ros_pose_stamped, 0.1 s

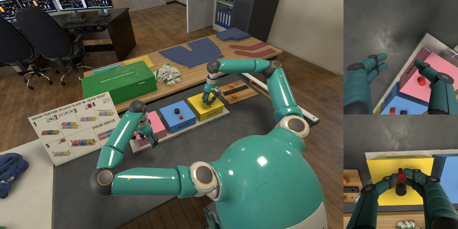R 506 -109 133, -1 1 -100, 1 100 1, 9, tips 0 -13 145, 12 13 146, -12 14 146. L 425 331 125, 0 0 -100, 91 42 0, 59, tips 0 38 146, 12 -37 147, -12 -38 147. Base. Camera -131 398 850, 66 -25 -71, -44 -89 -9
right_pose: {position: {x: 0.5061, y: -0.1094, z: 0.1333}, orientation: {x: -0.005, y: -1.000, z: -0.003, w: 0.004}}
right_gripper: {position: 0.0092}
right_thumb: {thumb_x: 0.0000, thumb_y: -0.0130, thumb_z: 0.1446}
right_index: {index_x: 0.0115, index_y: 0.0129, index_z: 0.1461}
right_middle: {middle_x: -0.0115, middle_y: 0.0135, middle_z: 0.1459}
left_pose: {position: {x: 0.4251, y: 0.3306, z: 0.1253}, orientation: {x: -0.540, y: -0.842, z: 0.002, w: 0.000}}
left_gripper: {position: 0.0588}
left_thumb: {thumb_x: 0.0000, thumb_y: 0.0385, thumb_z: 0.1456}
left_index: {index_x: 0.0115, index_y: -0.0373, index_z: 0.1465}
left_middle: {middle_x: -0.0115, middle_y: -0.0375, middle_z: 0.1465}
base: {forward: 0.0000, left: 0.0000, turn_left: 0.000}

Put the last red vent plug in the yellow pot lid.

right_pose: {position: {x: 0.5027, y: -0.1123, z: 0.1253}, orientation: {x: -0.006, y: -1.000, z: -0.003, w: 0.004}}
right_gripper: {position: 0.0001}
right_thumb: {thumb_x: 0.0000, thumb_y: 0.0092, thumb_z: 0.1335}
right_index: {index_x: 0.0115, index_y: -0.0048, index_z: 0.1381}
right_middle: {middle_x: -0.0115, middle_y: -0.0073, middle_z: 0.1359}
left_pose: {position: {x: 0.4253, y: 0.3304, z: 0.1252}, orientation: {x: -0.540, y: -0.842, z: 0.002, w: 0.000}}
left_gripper: {position: 0.0592}
left_thumb: {thumb_x: 0.0000, thumb_y: 0.0386, thumb_z: 0.1457}
left_index: {index_x: 0.0115, index_y: -0.0370, index_z: 0.1466}
left_middle: {middle_x: -0.0115, middle_y: -0.0379, middle_z: 0.1466}
